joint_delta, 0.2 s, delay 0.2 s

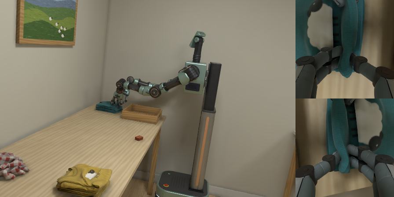R joints 45 -10 55 12 -84 6, 689 -65 73, 24 35 -91, 97 -4 24, 6, tips 0 -12 145, 12 10 146, -12 12 146. L joints 49 -12 48 12 -82 3, 693 40 75, 21 -37 -91, -97 4 -24, 5, tips 0 12 145, 12 -10 146, -12 -11 146. Torso joints 711. Base. Camera 10 2365 646, 17 -97 -19, -97 -19 12

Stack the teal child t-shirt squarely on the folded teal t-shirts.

R505500497501484506515t500491501i500509501m500508501 L503499500497485506515t500508500i500491500m500492500 B500500500
